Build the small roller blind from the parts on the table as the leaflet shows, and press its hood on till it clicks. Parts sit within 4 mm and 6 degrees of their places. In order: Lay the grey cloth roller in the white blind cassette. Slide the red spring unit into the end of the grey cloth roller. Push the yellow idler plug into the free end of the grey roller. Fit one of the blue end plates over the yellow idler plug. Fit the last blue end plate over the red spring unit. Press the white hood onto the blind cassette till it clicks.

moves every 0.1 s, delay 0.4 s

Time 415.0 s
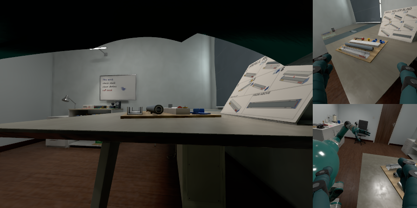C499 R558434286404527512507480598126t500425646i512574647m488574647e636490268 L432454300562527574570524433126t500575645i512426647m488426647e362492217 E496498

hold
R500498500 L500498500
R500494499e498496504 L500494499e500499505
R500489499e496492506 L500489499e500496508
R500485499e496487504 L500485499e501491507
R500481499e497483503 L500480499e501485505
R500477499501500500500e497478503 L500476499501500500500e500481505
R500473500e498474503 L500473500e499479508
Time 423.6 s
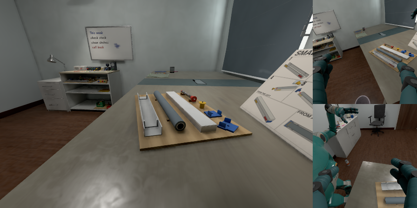C522 R527447314417549475478512597102t500439645i512558647m488558647e605487312 L410446260526527593591524467126t500575645i512426647m488426647e378491166 E472521

R489546534491518480500t500509500i500490500m500490500
R489546533491519481500t500509500i500495500m500495500
R489546533492520481500t500509500i500496500m500496500
R489546534494520481500t500509500
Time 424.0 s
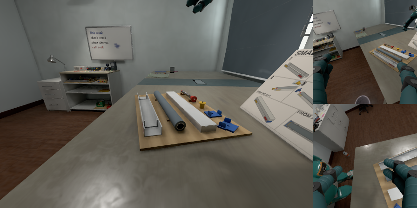C522 R523468329431569479507535593080t500447646i512544647m488544646e607482312 L411446260526527593591524467126t500575645i512426647m488426647e378491166 E472521

R489546533495521481500t500503500i500496500m500496500
R489547533496521482500t500515497i500486497m500486497
R489547533498522482500t500502500i500499500m500499500
R488547533499523482500t500513498i500494499m500494499
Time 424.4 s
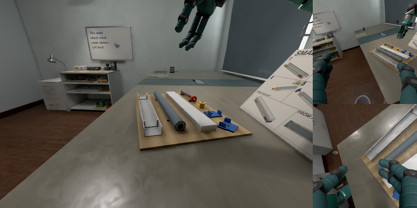C522 R518492346452587486548539578059t500459646i512535647m488535647e598478318 L411446260526527593591524467126t500575645i512426647m488426647e378491166 E472521

R488547533500523483500t500497501i500507501m500507501
R488547533502522484500
R489541529503519486500
R491531522503516489500
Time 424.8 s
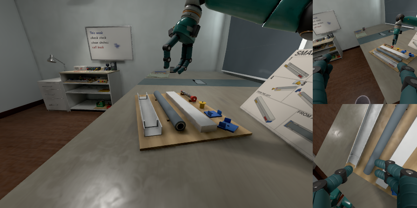C522 R514513361475597493580525555043t500468645i512528646m488528646e584482324 L411446260526527593591524467126t500575645i512426647m488426647e378491166 E472521

R495517512502509494500
R498506504
hold
R500500499
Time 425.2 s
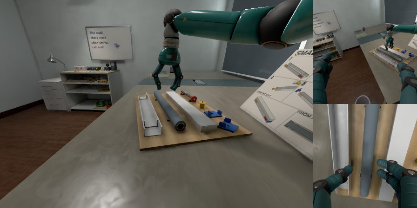C522 R510531375496600499596504527049t500466645i512533646m488533646e567485327 L410446260526527593591524467126t500575645i512426647m488426647e378491166 E472521

R500501500
R500509505500501500500
R501518508
R500526506
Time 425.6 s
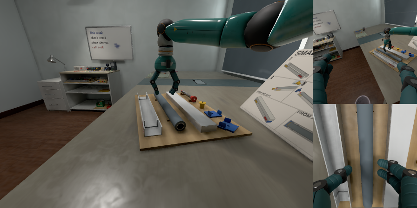C522 R509534377500600500597500522050t500466645i512533646m488533646e565486327 L411446260526527593591524467126t500575645i512426647m488426647e378491166 E472521

R500529502501500500500
R500525500
R500518500e498511497
R499509500
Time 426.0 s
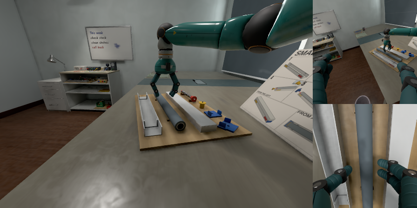C522 R510539379500600500598500521050t500466645i512533646m488533646e563488327 L410446260526527593591524467126t500575645i512426647m488426647e378491166 E472521

hold
R500500500
Rt500504500i500496500m500496500
Rt500512500i500489500m500489500
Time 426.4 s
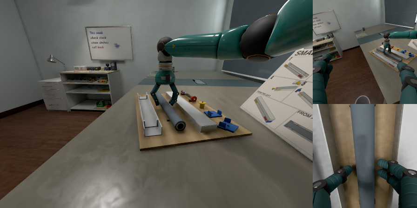C522 R510549380500600501598500521050t500466645i512533646m488533646e563492326 L411446260526527593591524467126t500575645i512426647m488426647e378491166 E472521

Ri500488500m500488500
Rt500502500i500499500m500499500
Rt500506498i500495499m500496499
Rt500514494i500489496m500489496
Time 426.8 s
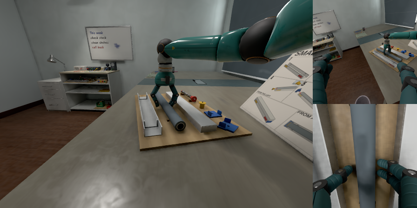C522 R510550380500600501598500521042t500470645i512529646m488529646e563493326 L411446260526527593591524467126t500575645i512426647m488426647e378492166 E472521

Rt500519492i500485495m500485495
Rt500517493i500485495
Rt500519493i500483495m500483495
hold
hold
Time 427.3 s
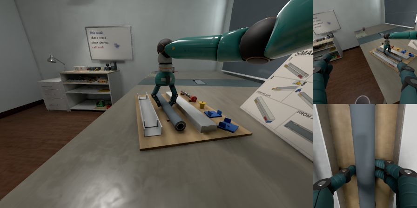C522 R510550380500600501598500521033t500476644i512526646m488526646e563493326 L410446260526527593591524467126t500575645i512426647m488426647e378492166 E472521

hold
hold
R500498500
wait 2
R500499500
hold
R500497500
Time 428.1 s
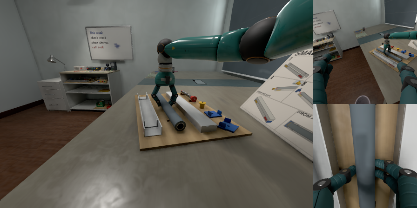C522 R510549380500600501598500521032t500476644i512526646m488526646e563493326 L411446260526527593591524467126t500575645i512426647m488426647e378492166 E472521

R500489500
R499479499
R495473498
R488473497
R476482494
R466492491
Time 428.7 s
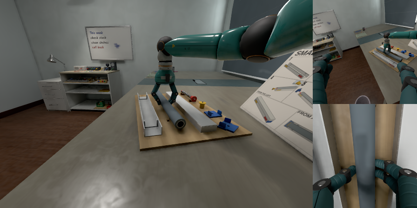C522 R509546380500600501598500521032t500476644i512526646m488525646e563492326 L411446260526527593591524467126t500575645i512426647m488426647e378491166 E472521

R466497491
R472498493
R484499496
hold
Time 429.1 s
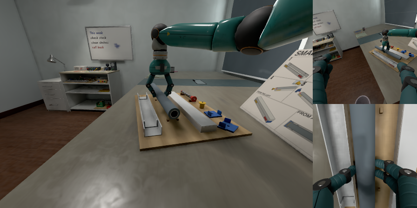C522 R502538377500600501598500521032t500476644i512526646m488525646e560488327 L411446260526527593591524467126t500575645i512426647m488426647e378491166 E472521

hold
hold
hold
hold
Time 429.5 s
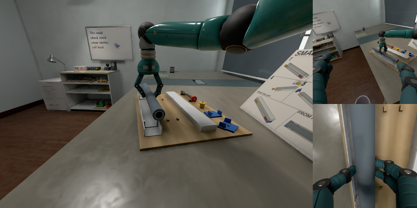C522 R492537375500600501598500521032t500476644i512526646m488525646e550487327 L410446260526527593591524467126t500575645i512426647m488426647e378491166 E472521

R500500499
hold
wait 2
R492506500
R486512499
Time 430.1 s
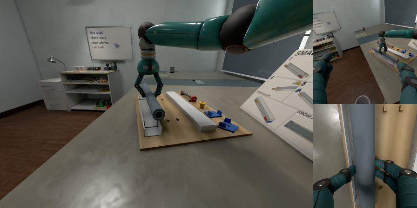C522 R492537375500600501598500521032t500476644i512526646m488525646e550487327 L410446260526527593591524467126t500575645i512426647m488426647e378491166 E472521

R488515498
R495514500t500514496i500487497m500487497
R500509500t500505499i500495499m500496499
Rt500499500i500501500m500501500
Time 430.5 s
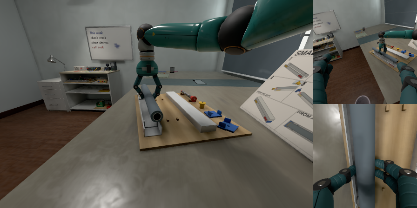C522 R489540374500600501598500521032t500476644i512526646m488525646e547488327 L411446260526527593591524467126t500575645i512426647m488426647e378492166 E472521

Rt500498500i500502500m500502500
Rt500498500i500503500m500503500
Rt500497500
Rt500497500i500502500m500502500
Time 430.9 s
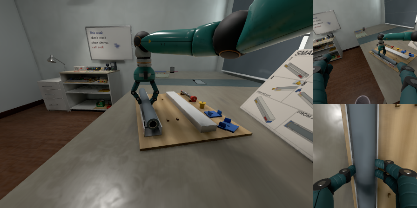C522 R488544374500600501598500521035t500474645i512526646m488526646e546490326 L411446260526527593591524467126t500575645i512426647m488426647e378492166 E472521

Rt500497500i500502500m500502500
hold
Rt500498500
hold
hold
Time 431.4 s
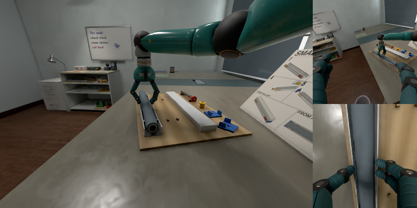C522 R488544374500600501598500521041t500471645i512529646m488529646e546490326 L410446260526527593591524467126t500575645i512426647m488426647e378492166 E472521

hold
R499486500
R500472501t500503500i500496500m500496500
R507466505503499501500t500504500i500495500
R516470510506498502500m500496500e521492504
R529482519513495503500t500504500i500496500m500496500
R541496527519493504500t500504500i500496500m500496500
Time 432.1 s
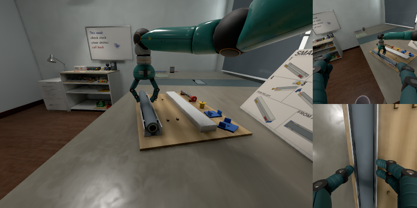C522 R488540374500600502598500521044t500469645i512530646m488530646e546489326 L410446260526527593591524467126t500575645i512426647m488426647e378492166 E472521

R548503531522492504500i500496500m500496500
R550504533523492504500t500499500i500500501m500501500
R550505533523492503500t500505499i500496499m500496499
R550506533524492502500t500502500i500499500m500498500
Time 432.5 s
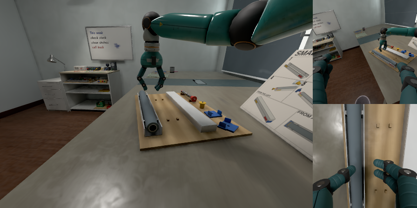C522 R497530381496599516596500527034t500474645i512525646m488525646e556485328 L410446260526527593591524467126t500575645i512426647m488426647e378491166 E472521

R550507533524492502500t500505499i500495498m500496499
R551507533524493501500t500511496i500490497m500491497
R550507533524494501500t500501500i500498500m500499500
R546508531523494500500t500506499i500496500m500495500
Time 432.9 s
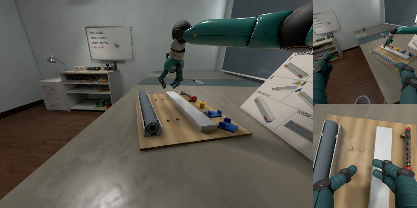C522 R518532396487587547593494537028t500477645i512521646m488522646e582486324 L410446260526527593591524467126t500575645i512426647m488426647e378492166 E472521

R530514522516496500500t500494503i500506502m500505502
R513519512508499500500
R503514506
hold
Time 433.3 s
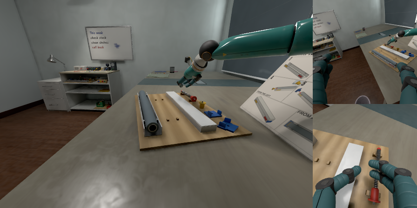C522 R540534412479565573589480542016t500483643i512516645m488517645e601487315 L410446260526527593591524467126t500575645i512426647m488426647e378492166 E472521

hold
hold
R502500496
R503502493
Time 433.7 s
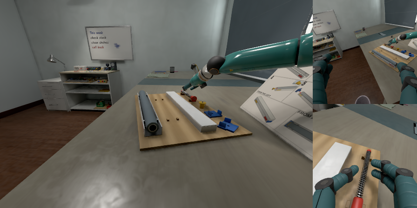C522 R546540417478556580588475542025t500479645i512520646m488521646e603492312 L410446260526527593591524467126t500575645i512426647m488426647e378491166 E472521

R502512496
R500522502
R499522504
R499515503
R500508502
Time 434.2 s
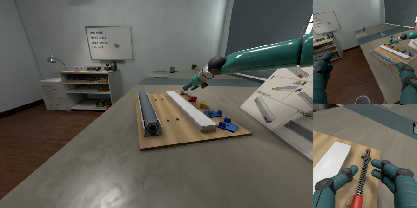C522 R547540415478556580588475542025t500478645i512521646m488521646e604492311 L410446260526527593591524467126t500575645i512426647m488426647e378491166 E472521

hold
hold
Rt500504500i500496500m500497500
Rt500505500m500496500
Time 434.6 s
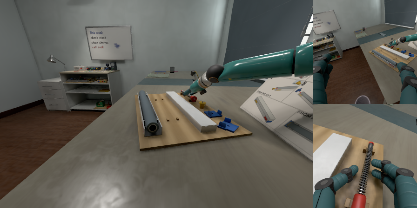C522 R546548416478556580588476542025t500478645i512521646m488521646e602497311 L410446260526527593591524467126t500575645i512426647m488426647e378491166 E472521

Rt500505500i500495500
Rt500505500i500495500m500496500
Rt500505500i500495500m500496500
Rt500505500i500495500m500496500
Rt500505500i500495500m500496500
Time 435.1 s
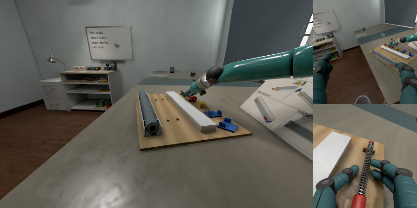C522 R546549417478556580588476542020t500481645i512518646m488519646e601497311 L410446260526527593591524467126t500575645i512426647m488426647e378491166 E472521

Rt500499500i500495500m500501500
Rt500501500i500499500m500499500
Rt500509496i500495497m500493497
Rt500518492i500490495m500488495
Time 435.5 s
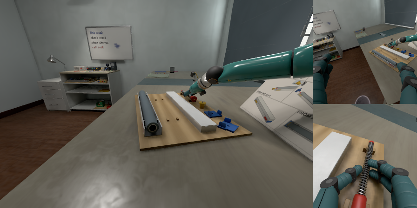C522 R546549417478556580588476542010t500487646i512513646m488515646e601497311 L410446260526527593591524467126t500575645i512426647m488426647e378491166 E472521

Rt500516492
Rt500515493i500489496m500489496
hold
R500501499i500492497
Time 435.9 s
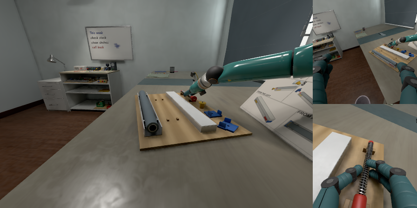C522 R546549417478556580588476542007t500488646i512511646m488514646e601497311 L410446260526527593591524467126t500575645i512426647m488426647e378491166 E472521

Rt500515493i500492497m500487495
Rt500517491i500491496m500485494
Rt500514493m500486494
Rt500514493i500496498m500484494
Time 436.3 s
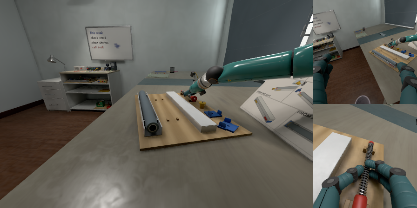C522 R546549417478556580588475541005t500489645i512508645m488514646e601498311 L410446260526527593591524467126t500575645i512426647m488426647e378491166 E472521

R501498500t500517491i500495497m500481492
R501488501
R501476501i500495498
R499464501t500514493i500497499m500482493
